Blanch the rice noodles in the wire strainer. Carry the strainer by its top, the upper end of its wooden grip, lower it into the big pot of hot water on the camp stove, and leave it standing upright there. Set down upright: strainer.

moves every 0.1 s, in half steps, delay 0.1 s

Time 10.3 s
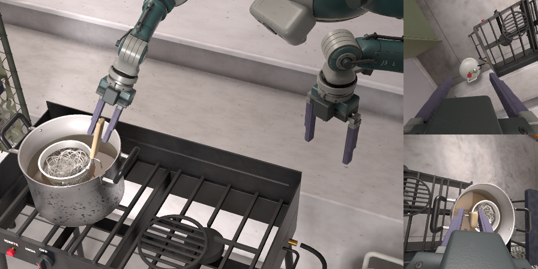C543 R422779545457586471413469538030e470716611 L547733483500600500430500571080e600686496

R503490502498500499540
R510472506500500500540e487486520
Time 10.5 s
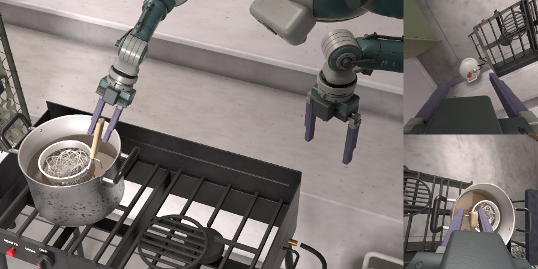C543 R422778545457586471413469538034e470716612 L547733483500600500430500571080e600686496

R518450513500500500540
R526430519500500500533
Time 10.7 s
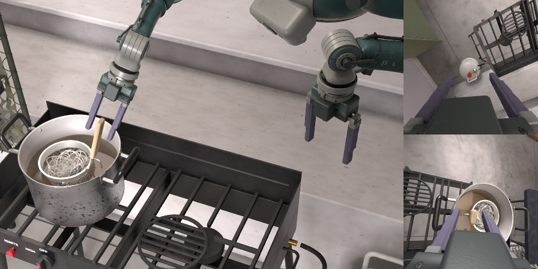C543 R423775545457585471413469538052e469715613 L547733483500600500430500571080e600686496

R531418522
R533414523
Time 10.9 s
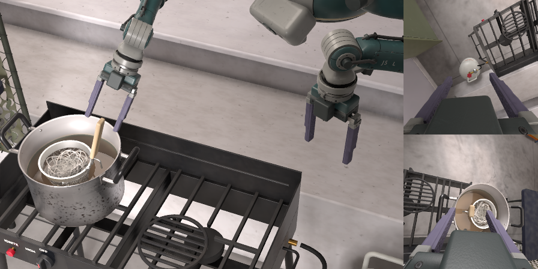C543 R426767548457585471413469538069e467713618 L547733483500600500430500571080e600686496

R529422521
R524436518
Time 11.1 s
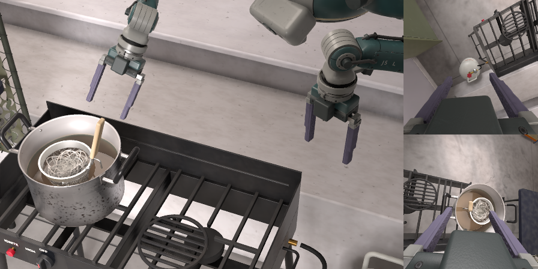C543 R429758550457585471413469538080e465710622 L547733483500600500430500571080e600686496

R517458511
R508480505
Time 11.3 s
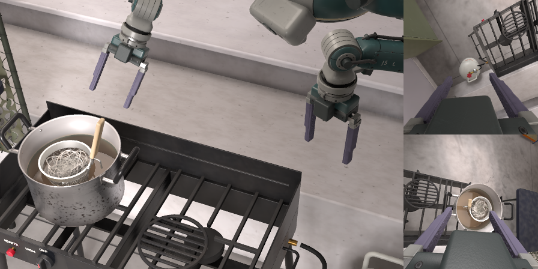C543 R431753551457585471413469538080e464708624 L547733483500600500430500571080e600686496

hold
hold
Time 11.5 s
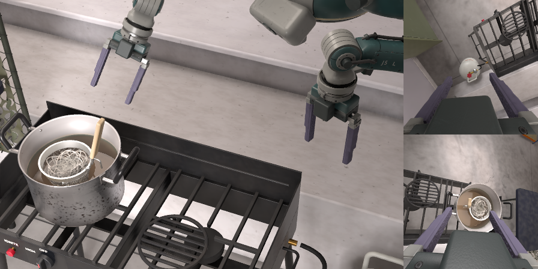C543 R432751552457585471413469538080e464707624 L547733483500600500430500571080e600686496

hold
hold
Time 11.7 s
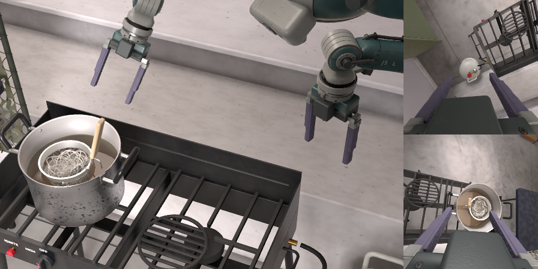C543 R432751552457585471413469538080e464707624 L547733483500600500430500571080e600686496

hold
hold
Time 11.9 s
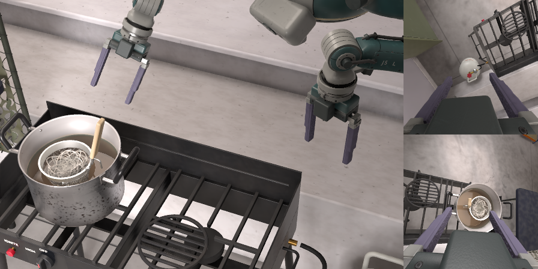C543 R432751552457585471413469538080e464707624 L547733483500600500430500571080e600686496

hold
hold
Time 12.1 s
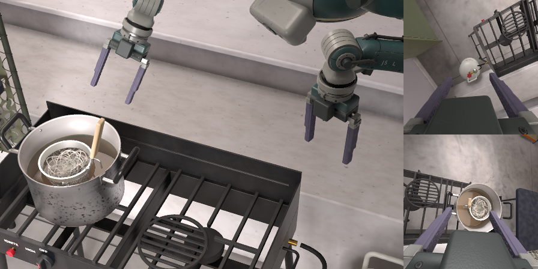C543 R432751552457585471413469538080e464707624 L547733483500600500430500571080e600686496

hold
hold
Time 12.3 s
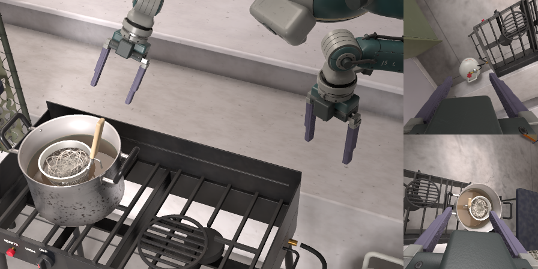C543 R432751552457585471413469538080e464707624 L547733483500600500430500571080e600686496

hold
hold
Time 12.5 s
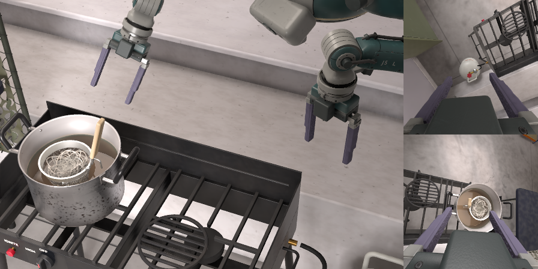C543 R432751552457585471413469538080e464707624 L547733483500600500430500571080e600686496

hold
hold
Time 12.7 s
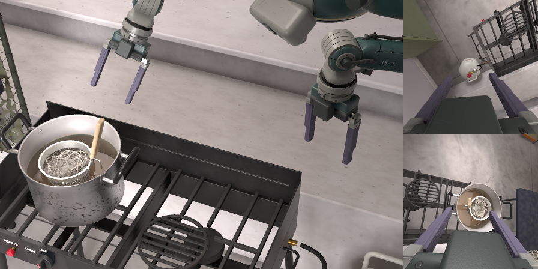C543 R432751552457585471413469538080e464707624 L547733483500600500430500571080e600686496

hold
hold
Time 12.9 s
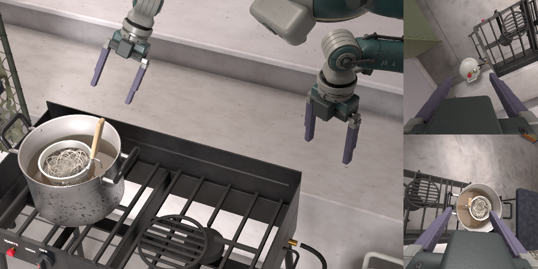C543 R432751552457585471413469538080e464707624 L547733483500600500430500571080e600686496

done
